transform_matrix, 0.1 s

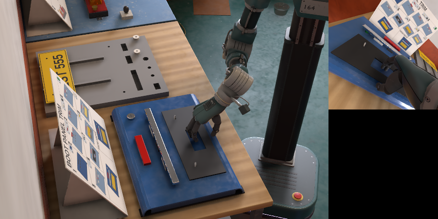R 438 -275 52, 0 1 -100, 51 -86 -1, 47, tips 15 18 124, 23 80 125, 6 80 125, -10 41 63, -22 40 57. Base. Camera 1623 -112 1271, -71 -18 -68, -26 97 1
matrix: 0.858 0.514 0.002 0.438 0.514 -0.858 0.012 -0.275 0.008 -0.009 -1.000 0.052; gripper: 0.047; thumb: 0.015 0.018 0.124; index: 0.023 0.080 0.125; middle: 0.006 0.080 0.125; ring: -0.010 0.041 0.063; little: -0.022 0.040 0.057
base: 0.000 0.000 0.000

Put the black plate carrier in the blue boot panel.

matrix: 0.858 0.514 0.003 0.438 0.514 -0.858 0.013 -0.276 0.009 -0.010 -1.000 0.067; gripper: 0.045; thumb: 0.015 0.019 0.124; index: 0.024 0.077 0.125; middle: 0.006 0.077 0.125; ring: -0.010 0.041 0.065; little: -0.022 0.040 0.058
